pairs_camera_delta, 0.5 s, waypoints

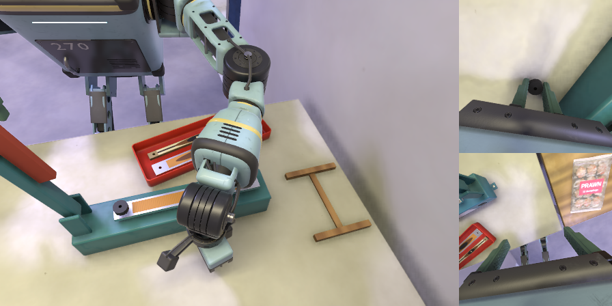R -473 -70 525, -4 61 79, -100 4 -8, 110. L -43 213 618, -3 60 80, -49 -70 52, 27. Base. Camera 636, 4 -61 -79

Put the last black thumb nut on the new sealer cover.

L: position x=+1 y=-8 z=-10 rotation rx=-0.1 ry=+2.1 rz=+2.7 grip=-27 | base forward=+0 left=+0 turn_left=+0.0
